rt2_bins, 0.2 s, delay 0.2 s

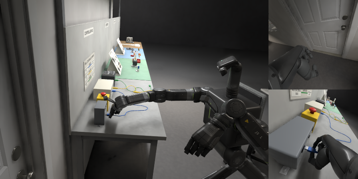R 697 -324 899, 33 -13 -94, -22 -97 5, 4, tips 19 33 107, 20 59 109, 7 45 63, -10 43 56, -22 42 51. L 454 360 1122, 20 -22 -95, -84 -54 -5, 14, tips 17 -26 106, 17 -68 108, 6 -43 74, -10 -40 66, -22 -39 59. Base. Camera 814 908 1590, -21 -91 -36, -98 19 7

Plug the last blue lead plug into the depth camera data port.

0 130 128 128 128 128 128 255 128 131 127 129 124 125 128 128 128 128 128 128 128 128 128 128 128 128 128 128 128 218 128 128 128 128 128 128 128 128 128 128 128 128 128 128 128 128 128 128
